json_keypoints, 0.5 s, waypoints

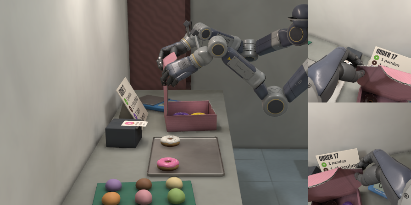R 681 -207 214, 35 61 -71, 87 -50 0, 0, tips 15 38 123, 23 50 124, 7 54 125, -10 40 63, -21 39 57. L 682 70 214, 36 -61 -70, -86 -50 0, 0, tips 15 -38 124, 23 -50 124, 7 -55 126, -10 -40 64, -21 -39 58. Base. Camera 785 1883 618, -3 -97 -26, -100 4 -2
{"right": {"points": [638.6, -280.4, 299.2, 671.9, -201.9, 214.2, 689.2, -211.9, 214.1], "thumb": [15.1, 37.9, 123.3], "index": [22.7, 50.3, 123.6], "middle": [6.8, 54.4, 125.5], "ring": [-9.9, 40.0, 63.4], "little": [-21.0, 39.4, 56.8]}, "left": {"points": [639.2, 143.7, 298.1, 673.3, 65.1, 213.6, 690.6, 75.1, 213.5], "thumb": [14.7, -38.4, 124.2], "index": [22.6, -50.5, 124.1], "middle": [6.5, -55.0, 126.1], "ring": [-9.5, -39.9, 63.6], "little": [-20.9, -39.3, 57.5]}, "base": [0.0, 0.0, 0.000]}

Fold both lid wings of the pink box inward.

{"right": {"points": [622.8, -277.0, 296.1, 665.2, -198.6, 215.1, 680.9, -211.4, 213.5], "thumb": [17.1, 54.4, 116.7], "index": [21.7, 44.3, 121.5], "middle": [5.8, 42.4, 119.5], "ring": [-9.8, 40.9, 58.0], "little": [-21.2, 40.5, 53.0]}, "left": {"points": [622.9, 140.9, 294.8, 666.3, 62.9, 214.0, 681.7, 75.6, 212.5], "thumb": [17.9, -58.5, 115.4], "index": [20.9, -43.5, 121.3], "middle": [5.1, -41.1, 119.2], "ring": [-9.5, -39.8, 59.0], "little": [-20.5, -39.3, 53.1]}, "base": [-0.1, 0.2, 0.000]}
